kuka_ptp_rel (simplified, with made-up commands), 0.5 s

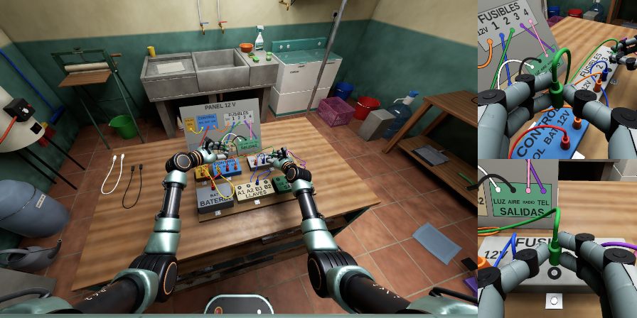R joints 20 -2 70 25 -28 56, 730 -174 113, 88 22 -43, 27 -96 6, 5, tips 0 -15 145, 12 7 146, -12 8 147. L joints 18 -5 87 42 -54 34, 680 64 206, 71 -60 -38, -67 -74 -9, 6, tips 0 12 144, 12 -11 146, -12 -12 146. Torso joints 837. Base. Head 0 48. Camera 133 0 747, 67 0 -74, 0 -100 0

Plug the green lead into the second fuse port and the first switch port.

R: PTP_REL {A1 0.22, A2 0.02, A3 -2.66, A4 1.75, A5 1.93, A6 -2.15}
R: GRIP(0.0)
L: GRIP(0.0)
